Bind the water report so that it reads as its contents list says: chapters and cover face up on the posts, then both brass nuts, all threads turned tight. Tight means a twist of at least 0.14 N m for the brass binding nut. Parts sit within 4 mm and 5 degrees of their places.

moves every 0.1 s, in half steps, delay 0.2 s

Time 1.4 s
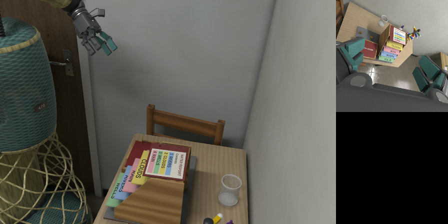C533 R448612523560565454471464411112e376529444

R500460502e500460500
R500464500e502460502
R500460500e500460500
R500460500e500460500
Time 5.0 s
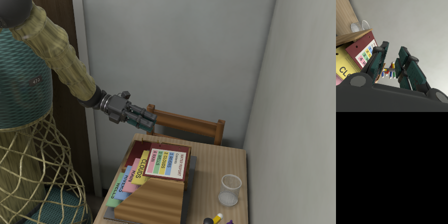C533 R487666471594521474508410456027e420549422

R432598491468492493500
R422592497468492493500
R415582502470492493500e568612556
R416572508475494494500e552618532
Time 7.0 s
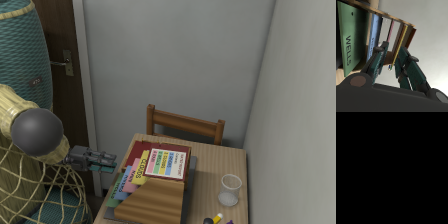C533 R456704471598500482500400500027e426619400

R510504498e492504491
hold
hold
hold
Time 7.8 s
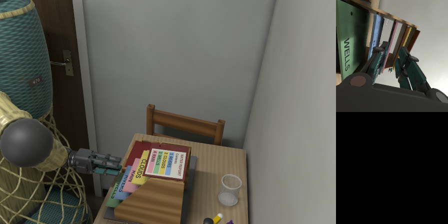C533 R463706470598500482500400500027e422621396

R561506490500498500500
R556504495
R540500497
R520498497
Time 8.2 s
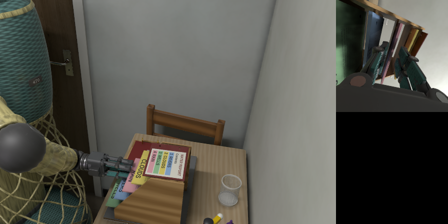C533 R475707468598499482499400500027e420621394

R506500497
hold
R500500502500500500474
hold
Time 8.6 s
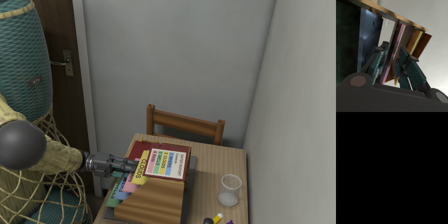C533 R477707468598500482500400500027e420620394

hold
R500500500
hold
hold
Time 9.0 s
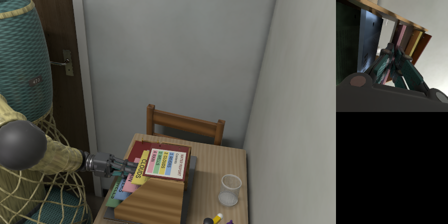C533 R477707468598500482500400500005e420620394

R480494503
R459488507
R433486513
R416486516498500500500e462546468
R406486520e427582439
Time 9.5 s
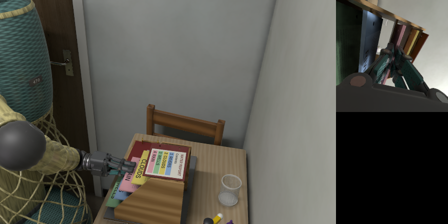C533 R468705469598500483500400500006e419621393

R403488524e415602439
R419490550e430620467
R446494578e449636498
R482498596e470640525
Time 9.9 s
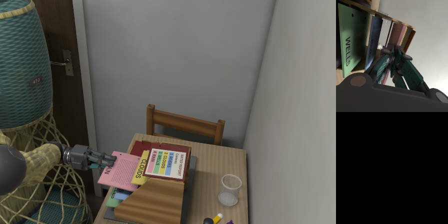C533 R448702476598501482501400500005e404642382

R507500604e479640544
R516502607e479640556
R518504607e475638567
R520504606e472632576
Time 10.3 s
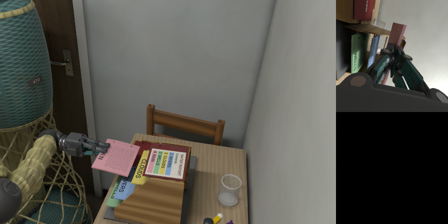C533 R447702495598501481501400500005e398673391

R523508602e471622582
R541520586e494584576
R562534567e520540561
R577546536e526508536
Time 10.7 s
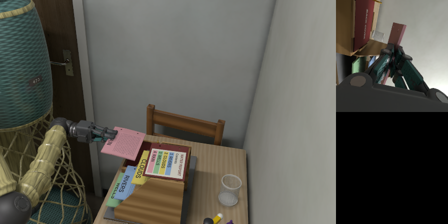C533 R452704517598500481500400500005e395697409

R577552511e519498515
R560542498e511496504
R542530497e506498501
R522516498
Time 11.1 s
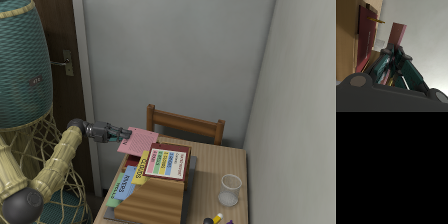C533 R468713524598499482499400500005e399698415

hold
hold
hold
R504508499
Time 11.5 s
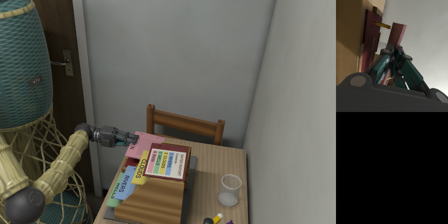C533 R472716523598500482500400500005e399698415

R506518499
R502524500
R500524498
R498522500
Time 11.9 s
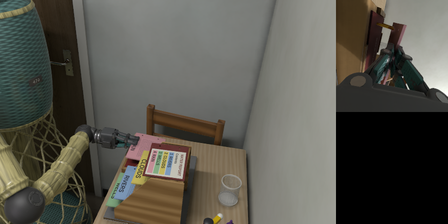C533 R472720523598500482500400500005e399699415

R500520500501500504500
R500514500502502510500
R500504500502500514500
R500498502503500518500
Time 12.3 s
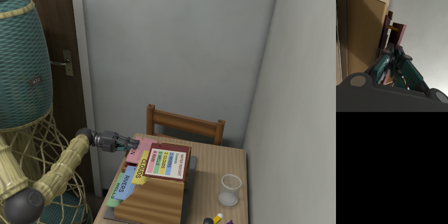C533 R472724523598503482503400500005e398700416

R502496500503500520500
R500498500503500518500e495500497
R500500500502500512500
R498498502501500506500
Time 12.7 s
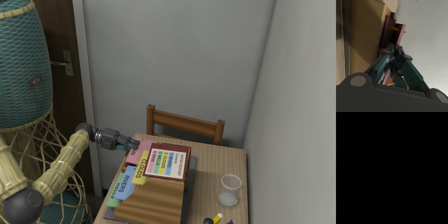C533 R473723523597517482517401497005e398699414

R500498502
hold
R500500500
R500500500500500500510
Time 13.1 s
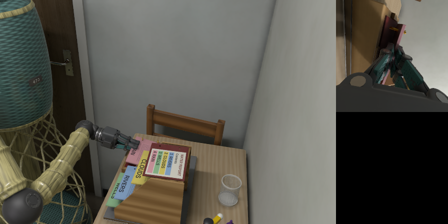C533 R472723523596520482519402497005e398699414

R500500500500500500506
hold
hold
R496500501
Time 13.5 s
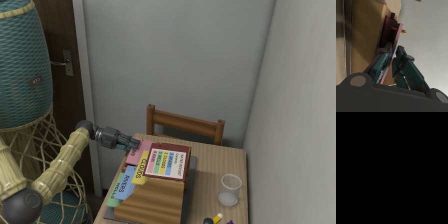C533 R472723523596520482519402497012e398699414

R484498503
R466496506
R451492510
R440490506e480518499
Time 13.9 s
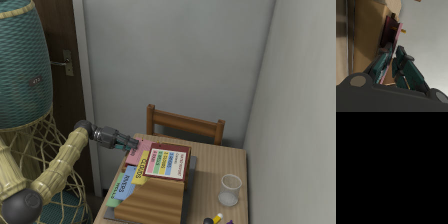C533 R467723524596520482520402497012e397700414

R440494482499500492500e466510479
R443498451497500484500
R455498424497500480500
R467502410496500478514
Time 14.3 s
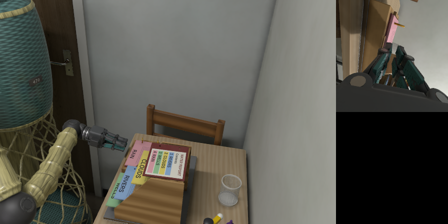C533 R456721519597514482514401498012e390701409

R476508405497500480500e442462422
R484514403498500486500e439460425
R488520405e442458431
R492524404e445456436
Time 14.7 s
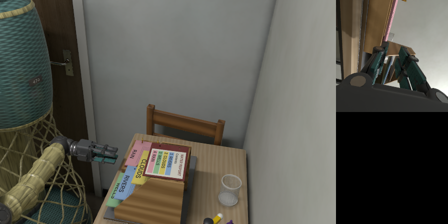C533 R450723499598501483501400500026e378693393

R495526410e446456442
R496524417
R497516436
R497512456
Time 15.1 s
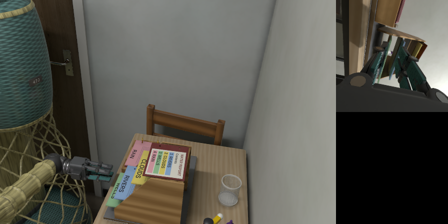C533 R448729477598500483500400500026e366683380

R498506478
hold
hold
R500500502
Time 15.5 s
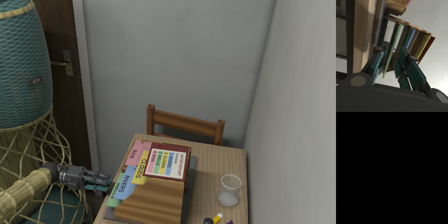C533 R448730473598500483500400500026e363680376

hold
hold
R518498499
R534498494
R543498493
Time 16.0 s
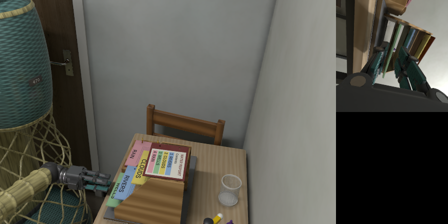C533 R449730473598500482500400500026e364680377

R543498493
R537498494e513496504
R530500495e507500503
R516500497
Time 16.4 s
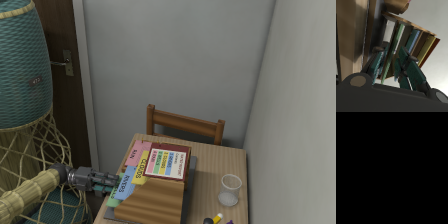C533 R458730471598500482500400500026e368678377

R506500499
hold
R500498502500500500474
hold
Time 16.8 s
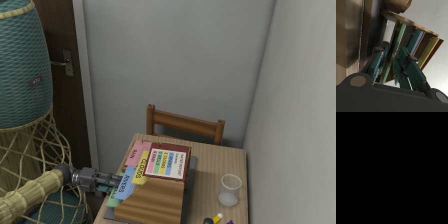C533 R461730471598500483500400500026e368678377

R500500500
hold
hold
hold
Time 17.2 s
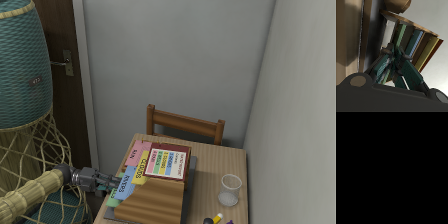C533 R461730471598500483500400500005e368678377

R483494505
R461488509
R435488513
R417488516
R408488517e455516495
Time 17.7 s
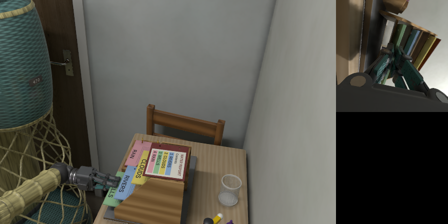C533 R452728472598501483501400500005e365678376

R407486524e455522499
R423482547e482534515
R447478572e512550535
R484476588e541558554
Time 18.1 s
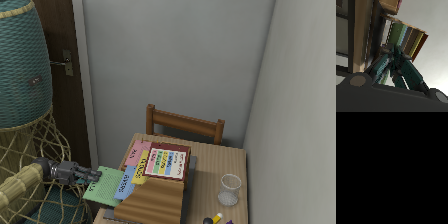C533 R435725477598501482501400500005e358683376

R514476595e562558567
R529476599e571558575
R529478599e568554578
R529476599e566550582
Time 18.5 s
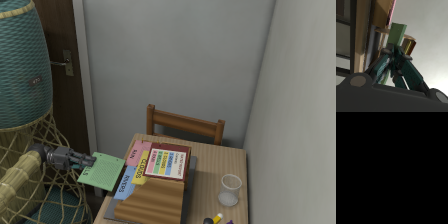C533 R433720496598500482500400500005e369695390

R530476594e540556583
R545478586e521556576
R563482571e531534566
R582488543e545504541
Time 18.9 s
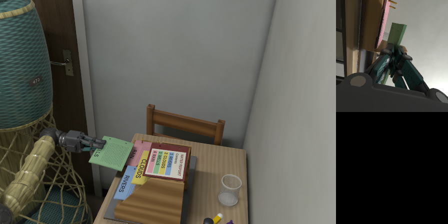C533 R440715517598500482500400500005e379708408

R598496516e547484516
R599500498e541476501
R590502493e534476498
R568510493e522482498
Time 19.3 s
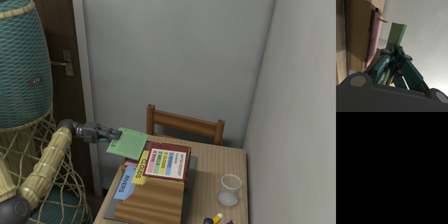C533 R461713524598500482500400500005e389707415

R543516493e510490496
R521512492
hold
hold
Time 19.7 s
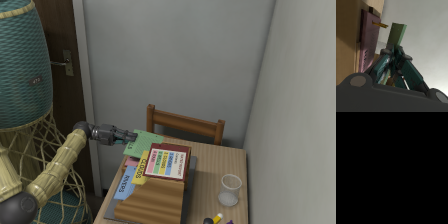C533 R472715523598500482500400500005e392704415

hold
R502512500
R504524499
R502528500
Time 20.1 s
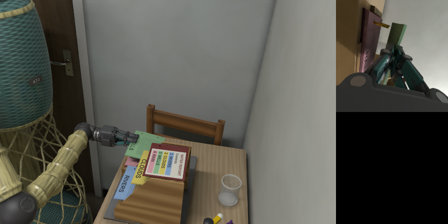C533 R472716523598500482500400500005e392704415

R500526500
R498518500501500506500
R500510500502500512500
R500504500503500518500
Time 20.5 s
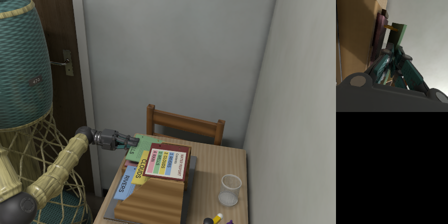C533 R472722523598502482502400499005e391705416

R500498500504500522500
R500498500503500520500e497500496
R502498500503500516500
hold
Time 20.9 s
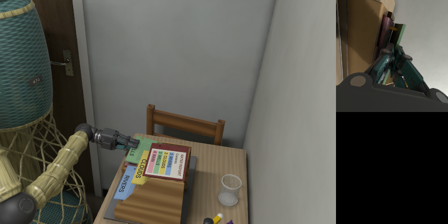C533 R472722523597516482516401497005e391705415

hold
hold
R500500502500500500510
R500500502500500500506
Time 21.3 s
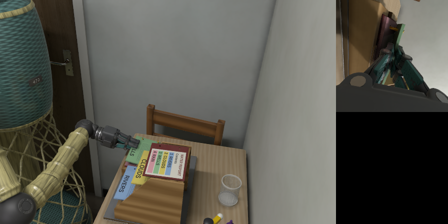C533 R472722523596520483519402496005e391705415

R500500500
hold
R496498501
R482498503
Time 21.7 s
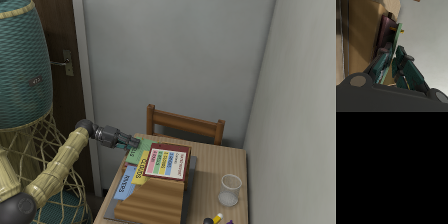C533 R473722523596520483519402496012e391705415

R464496506
R447492509
R438488506e476516500
R441472486499500494500e470504481
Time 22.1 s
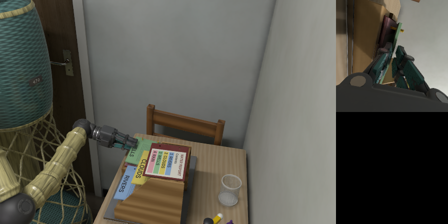C533 R467721524596520483519402496012e389706415

R451454460498500486500e470484456
R465442435497500482500e471466436
R479438422497500480514e469454426
R492442418497500482500e467446422
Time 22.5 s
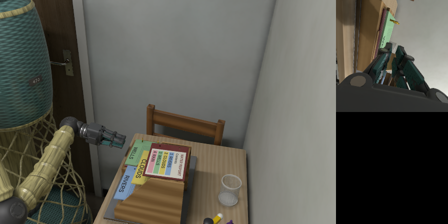C533 R454712516598512483512401498012e383703406

R504448414497502484500e465442423
R522460411496502490500e465438427
R538472411499500494500
R548480413
